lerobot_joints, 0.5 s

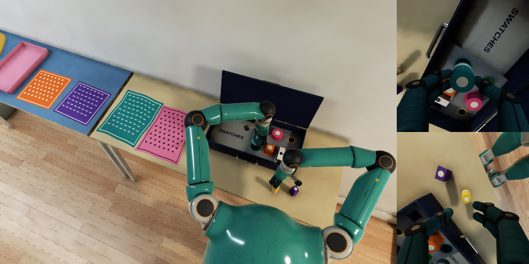R joints 127 53 -77 130 -75 84 139, 336 -46 122, 1 0 -100, -82 57 -1, 35, tips 0 -27 145, 12 26 147, -12 26 147. L joints 132 54 -93 94 -70 82 89, 521 83 128, 0 0 -100, 92 40 0, 37, tips 0 28 145, 12 -27 147, -12 -27 147. Torso joints 382. Base. Camera -173 132 1329, 47 17 -87, 27 -96 -4
{"right_j1.pos": 126.8, "right_j2.pos": 53.2, "right_j3.pos": -77.0, "right_j4.pos": 130.1, "right_j5.pos": -74.7, "right_j6.pos": 83.9, "right_j7.pos": 138.7, "right_grip.pos": 28, "right_thumb_x.pos": 0.0, "right_thumb_y.pos": -26.6, "right_thumb_z.pos": 145.1, "right_index_x.pos": 11.5, "right_index_y.pos": 25.8, "right_index_z.pos": 146.6, "right_middle_x.pos": -11.5, "right_middle_y.pos": 26.0, "right_middle_z.pos": 146.5, "left_j1.pos": 131.7, "left_j2.pos": 53.6, "left_j3.pos": -93.3, "left_j4.pos": 94.1, "left_j5.pos": -70.0, "left_j6.pos": 81.6, "left_j7.pos": 89.1, "left_grip.pos": 30, "left_thumb_x.pos": 0.0, "left_thumb_y.pos": 27.6, "left_thumb_z.pos": 145.5, "left_index_x.pos": 11.5, "left_index_y.pos": -27.1, "left_index_z.pos": 146.6, "left_middle_x.pos": -11.5, "left_middle_y.pos": -26.6, "left_middle_z.pos": 146.6, "t1.pos": 381.8, "forward.pos": 0.0, "left.pos": 0.0, "turn_left.pos": 0.0}

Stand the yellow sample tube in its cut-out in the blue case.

{"right_j1.pos": 126.1, "right_j2.pos": 52.8, "right_j3.pos": -77.4, "right_j4.pos": 132.6, "right_j5.pos": -75.8, "right_j6.pos": 82.6, "right_j7.pos": 142.6, "right_grip.pos": 28, "right_thumb_x.pos": 0.0, "right_thumb_y.pos": -26.9, "right_thumb_z.pos": 145.2, "right_index_x.pos": 11.5, "right_index_y.pos": 26.3, "right_index_z.pos": 146.2, "right_middle_x.pos": -11.5, "right_middle_y.pos": 25.6, "right_middle_z.pos": 146.6, "left_j1.pos": 131.8, "left_j2.pos": 53.8, "left_j3.pos": -93.4, "left_j4.pos": 94.5, "left_j5.pos": -70.2, "left_j6.pos": 81.3, "left_j7.pos": 89.3, "left_grip.pos": 18, "left_thumb_x.pos": 0.0, "left_thumb_y.pos": 17.5, "left_thumb_z.pos": 142.6, "left_index_x.pos": 11.5, "left_index_y.pos": -18.0, "left_index_z.pos": 144.6, "left_middle_x.pos": -11.5, "left_middle_y.pos": -19.8, "left_middle_z.pos": 144.6, "t1.pos": 381.8, "forward.pos": 0.0, "left.pos": 0.0, "turn_left.pos": 0.0}
